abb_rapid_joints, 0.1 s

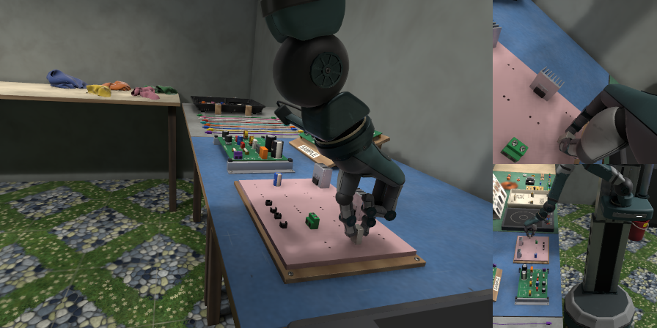R joints 91 54 108 -21 2, 68 -556 842, 2 -2 -100, -4 -100 2, 0, tips 15 35 124, 16 55 126, 7 44 69. Torso joints 725. Base. Camera -227 -301 1044, 91 -25 -33, -24 -97 8
MoveAbsJ [90.8,54.4,108.5,-21.1,1.7], vmax, fine, tool0;
g_MoveTo 0.0;
Set_thumb [14.9,34.7,124.1];
Set_index [16.0,55.4,126.2];
Set_middle [6.6,43.7,69.1];
Set_torso [724.6];
Set_base [0.0,0.0,0.0];

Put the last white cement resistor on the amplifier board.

MoveAbsJ [90.8,52.1,109.5,-19.8,1.7], vmax, fine, tool0;
Set_thumb [15.2,41.4,122.3];
Set_index [17.0,47.9,123.9];
Set_middle [6.6,43.7,67.1];
Set_base [0.1,0.0,0.0];
